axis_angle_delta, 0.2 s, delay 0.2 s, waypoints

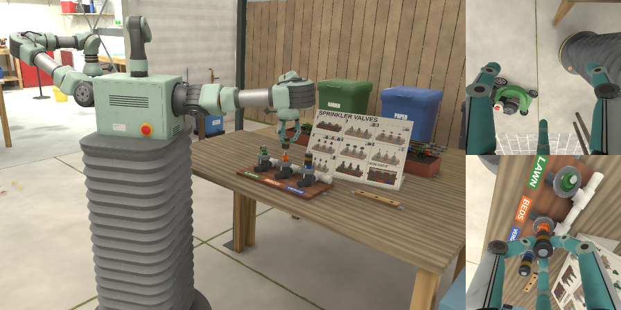R 286 -518 186, -1 0 -100, 83 -56 -1, 25, tips 0 -21 145, 18 10 145, -18 10 145. L 333 385 313, 0 0 -100, 0 -100 0, 142, tips 0 82 147, 71 -41 147, -71 -41 147. Base. Camera -1280 -650 644, 92 21 -32, 23 -97 2

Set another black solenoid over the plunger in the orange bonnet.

right position: 0.0 -0.1 -1.1; rotation: 0.03 -0.02 1.00 0.8; gripper: 1.1; thumb: 0.0 1.9 -1.0; index: -2.6 -1.4 -1.6; middle: 2.6 -1.5 -1.7
left position: 0.1 0.0 0.0; rotation: -0.38 -0.93 0.01 0.1
base: 0.0 0.0 0.0
